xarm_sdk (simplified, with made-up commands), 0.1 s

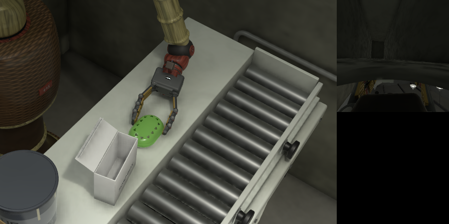R 586 37 23, 24 -93 -26, 96 27 -7, 85. Camera 1103 -875 1316, -29 58 -76, 83 55 10
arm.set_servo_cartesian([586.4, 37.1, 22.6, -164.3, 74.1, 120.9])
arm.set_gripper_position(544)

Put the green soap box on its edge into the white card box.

arm.set_servo_cartesian([587.2, 35.8, 52.4, -174.1, 72.1, 109.0])
arm.set_gripper_position(470)
